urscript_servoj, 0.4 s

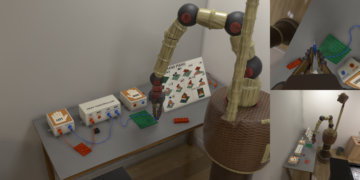R joints -26 23 52 89 -21 16 -69, 467 183 88, 5 -9 -99, 91 42 1, 12. Torso joints 400. Base. Camera -597 1283 1207, 64 -56 -52, -66 -75 0
servoj([-0.4552, 0.3989, 0.9155, 1.5515, -0.3652, 0.2848, -1.1995])
rq_move(233)
set_torso([0.400])
set_base([0.000, 0.000, 0.0000])

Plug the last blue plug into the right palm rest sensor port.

servoj([-0.4022, 0.3609, 0.8653, 1.5357, -0.2120, 0.4342, -0.8843])
rq_move(255)
set_base([0.000, 0.000, -0.0006])
